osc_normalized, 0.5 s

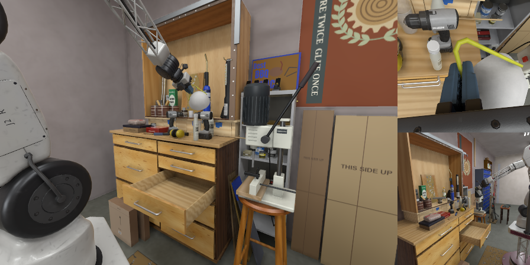R 675 238 1211, 83 2 -56, 23 -92 31, 2. Camera 49 -491 1103, 68 72 -14, 73 -69 0

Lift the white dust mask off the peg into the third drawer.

[-0.176, 0.083, -0.730, -0.282, 0.182, 0.229, 0.99]
